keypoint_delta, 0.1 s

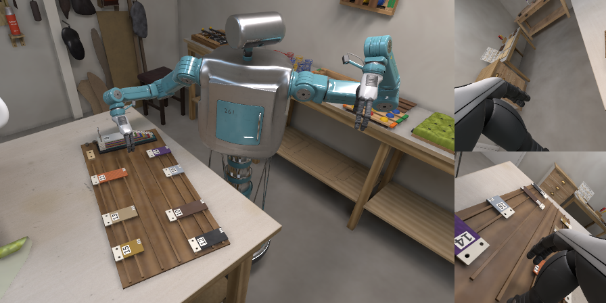R -403 846 1178, -1 100 1, 48 1 -88, 69, tips 15 5 125, 22 89 126, 4 89 126. L 447 486 884, 0 100 0, 23 0 97, 96, tips 15 12 123, 21 -106 124, 4 -106 125. Base. Camera 937, 3 59 81, 100 -5 0

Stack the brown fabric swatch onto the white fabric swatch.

R536503459498501503503499495t500500500i500499500m500499500 L500500500
